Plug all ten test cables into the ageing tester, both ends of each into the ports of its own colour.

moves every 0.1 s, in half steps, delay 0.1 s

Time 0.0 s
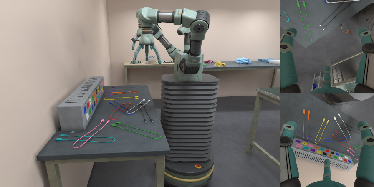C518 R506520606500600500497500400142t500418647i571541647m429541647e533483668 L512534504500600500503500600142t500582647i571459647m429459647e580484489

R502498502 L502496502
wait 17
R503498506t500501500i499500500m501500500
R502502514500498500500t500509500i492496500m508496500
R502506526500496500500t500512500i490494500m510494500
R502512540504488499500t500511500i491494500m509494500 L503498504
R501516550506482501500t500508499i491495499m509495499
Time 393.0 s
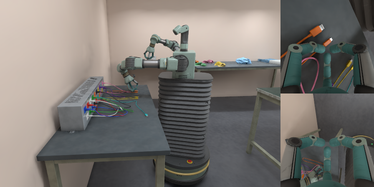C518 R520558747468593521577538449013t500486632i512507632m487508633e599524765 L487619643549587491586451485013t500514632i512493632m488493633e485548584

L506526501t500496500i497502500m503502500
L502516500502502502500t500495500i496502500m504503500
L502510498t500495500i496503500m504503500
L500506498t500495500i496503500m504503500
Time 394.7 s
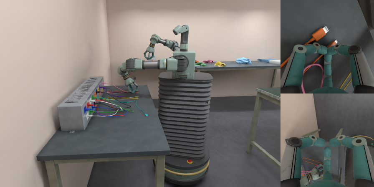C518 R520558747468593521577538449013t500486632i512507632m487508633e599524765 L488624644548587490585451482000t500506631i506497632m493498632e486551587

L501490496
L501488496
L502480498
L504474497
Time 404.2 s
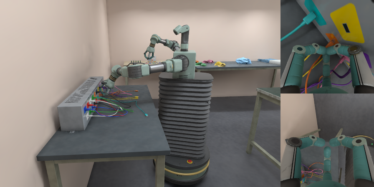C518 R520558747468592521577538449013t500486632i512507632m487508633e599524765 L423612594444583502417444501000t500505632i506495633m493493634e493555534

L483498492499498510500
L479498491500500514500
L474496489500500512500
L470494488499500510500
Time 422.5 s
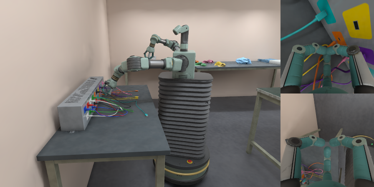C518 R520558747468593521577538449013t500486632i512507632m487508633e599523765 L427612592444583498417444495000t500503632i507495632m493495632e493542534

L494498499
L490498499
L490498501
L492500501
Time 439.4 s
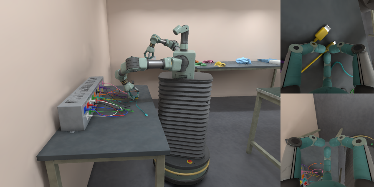C518 R520558747468593521577538449013t500486632i512507632m487508633e599523765 L490624598549587502587451501007t500511633i511495633m490494632e491544540

L501506496t500495500i495502500m504502500
Lt500495500i495501500m504502500
L501508496t500495500i494502499m505503500
Lt500495500i494502499
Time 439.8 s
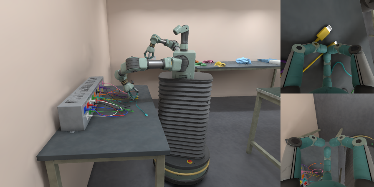C518 R520558747468592521577538449013t500486632i512507632m487508633e599523765 L489624598549587502587451501000t500506633i508497634m493495633e491544540

Lt500495500i493502499m505503499
Li497500499m506503499
Lt500494499i497500498m506504498
L504504497t500495496i491504493m507504494
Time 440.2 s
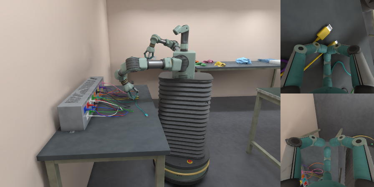C518 R520558747468593521577538449013t500486632i512507632m487508633e599523765 L489624598549587502587451502000t500506634i508497635m493496635e490544540

L504502497t500488490i482510484m516510484
L504500497t500482484i474514474m524514474
L504496497t500480482i473515470m526515471
Li473515471
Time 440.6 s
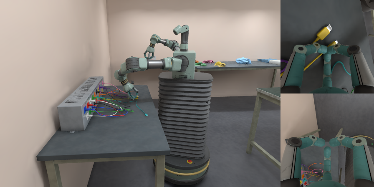C518 R520558747468593521577538449013t500486632i512507632m487508633e599523765 L489624598549587501587451502000t500505633i507497634m494497634e490544540

L504494497t500480482
L504490497
L502488498
L502480498
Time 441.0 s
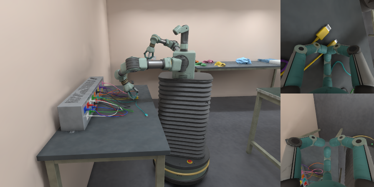C518 R520558747468593521577538449013t500486632i512507632m487508633e599523765 L489623598549587501587451502000t500505633i507497634m494497634e491544540

L502474498
L502468500
L502466500
L502468500
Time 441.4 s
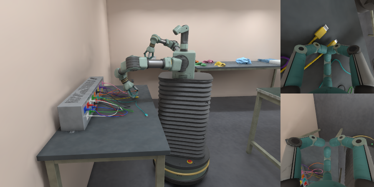C518 R520558747468593521577538449013t500486632i512507632m487508633e599523765 L489619598549587501587451501000t500505633i507497634m494497634e491541539

L502474498
hold
L502492498
hold
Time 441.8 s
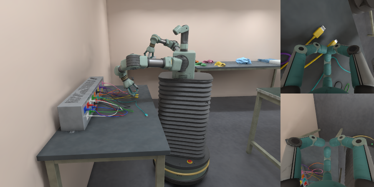C518 R520558747468593521577538449013t500486632i512507632m487508633e599523765 L489615598549587501587451502000t500505633i507497634m494497634e491539539

hold
hold
L506486499500490500500
L508472501500480500500e508486485
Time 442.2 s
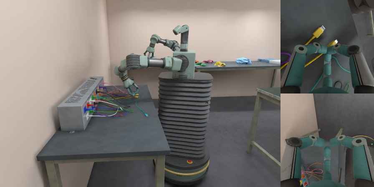C518 R520558747468593521577538449013t500486632i512507632m487508633e599523765 L489615598549587501587451502000t500505633i507497634m494497634e492539538

L510462501500468500500
L512458500500460500500
L512456500500454498500
L513452504502452498500
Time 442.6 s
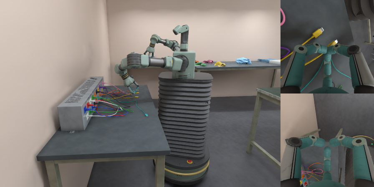C518 R520558747468593521577538449013t500486632i512507632m487508633e599523765 L491610599549587509586451515000t500505633i507497634m494497634e494537534

L513448508502452498500
L514446512502454498500
L512444514500454498500
L511444519500454498500
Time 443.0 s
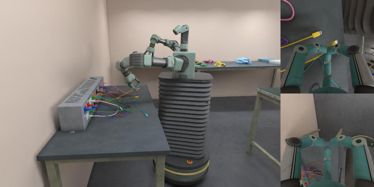C518 R520558747468593521577538449013t500486632i512507632m487508633e599523765 L493601601544586524576450541000t500505633i507497634m494497634e499535525

L508446525502452498500
L504450530502452500500
L501452534502452500500
L499456538502452500500e508478497
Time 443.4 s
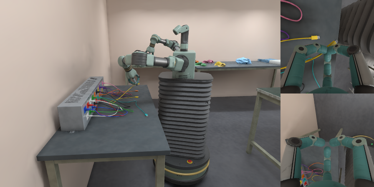C518 R520558747468593521577538449013t500486632i512507632m487508633e599523765 L493593605538586535563449558000t500505633i507497634m494497634e501533521

L496460543502452498500e503480504
L494464545502454498500
L490470546502454498500
L484472545502452500500
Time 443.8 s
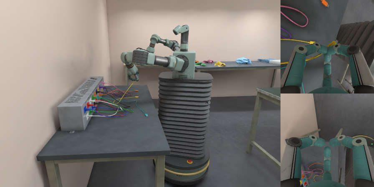C518 R520558747468593521577538449013t500486632i512507632m487508633e599523765 L492586612527586544545448573000t500505633i507497634m494497634e503530521

L478476543502452500500
L471478540502452500500
L463484535502452500500
L458490530502452500500
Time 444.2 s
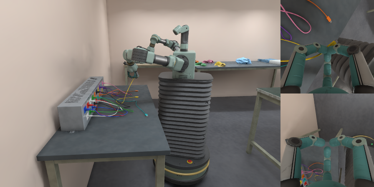C518 R520558747468593521577538449013t500486632i512507632m487508633e599523765 L487582621512585551520447583000t500505633i507497634m494497634e501527524

L453494525500452500500
L450498521500454500500
L448500515500452500500
L447504511502452500500
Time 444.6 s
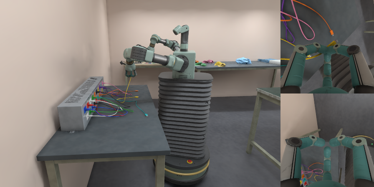C518 R520558747468593521577538449013t500486632i512507632m487508633e599523765 L478581626498585553496447585000t500505633i507497634m494497634e500525528

L446506505502452502500e493488519
L446508503502452502500
L448508501502452502500
L448512501502452500500
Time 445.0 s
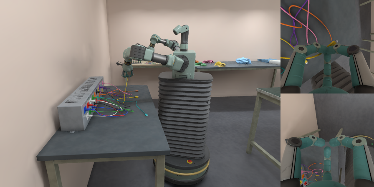C518 R520558747468593521577538449013t500486632i512507632m487508633e599523765 L470583627485585551475447581000t500505633i507497634m494497634e499523530

L448514501500452500500
L448516501500454500500
L450516501500454502500
L450520501500452502500
